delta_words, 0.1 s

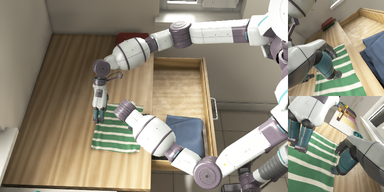R -202 1422 1167, -1 100 -1, -17 -1 -99, 60, tips 21 18 153, 30 98 155, 6 98 155. L -57 1422 1124, -1 100 1, 5 1 -100, 60, tips 21 -18 153, 30 -98 155, 5 -98 155. Base. Camera 1618, 1 74 67, 100 -1 0

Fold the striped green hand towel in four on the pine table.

R down 6 near 4 ccw 4 open 1t500500500i500500500m500500500 L right 1 down 7 away 6 cw 3t500501500i500500500m500500500 B500500500
